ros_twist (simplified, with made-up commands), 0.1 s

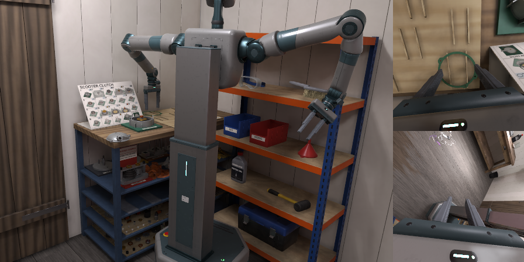R 17 -529 1045, -64 30 -71, -31 74 60, 42. L 346 713 931, -1 -2 -100, -99 13 0, 100. Base. Camera -1505 -943 1470, 80 54 -28, 57 -82 4

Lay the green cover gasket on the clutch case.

right_twist: {linear: {x: 0.001, y: 0.004, z: 0.002}, angular: {x: 0.00, y: 0.00, z: 0.00}}
right_gripper: {position: 0.043}
left_twist: {linear: {x: 0.020, y: 0.028, z: -0.018}, angular: {x: 0.00, y: 0.00, z: 0.00}}
left_gripper: {position: 0.100}
cmd_vel: {linear: {x: 0.000, y: 0.000}, angular: {z: 0.00}}
